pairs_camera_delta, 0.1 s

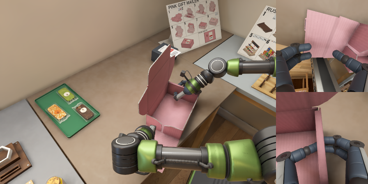R 183 4 935, -54 27 80, 51 -65 56, 4, tips 0 -12 125, 12 9 129, -12 9 129. L 44 213 690, 23 51 83, 32 -84 43, 46, tips 0 32 130, 12 -31 131, -12 -31 131. Base. Camera 692, 1 -70 -72

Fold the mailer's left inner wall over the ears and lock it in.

R: position x=+0 y=+2 z=+2 rotation rx=+0.7 ry=-0.7 rz=+0.7 grip=-3 thumb thumb_x=+0 thumb_y=+10 thumb_z=-6 index index_x=+0 index_y=-10 index_z=-6 middle middle_x=+0 middle_y=-11 middle_z=-6 | L: position x=-9 y=+24 z=+5 rotation rx=-0.3 ry=-1.2 rz=+11.6 thumb thumb_x=+0 thumb_y=+0 thumb_z=-1 index index_x=+0 index_y=+0 index_z=+0 middle middle_x=+0 middle_y=+0 middle_z=+0 | base forward=+0 left=+0 turn_left=+0.0
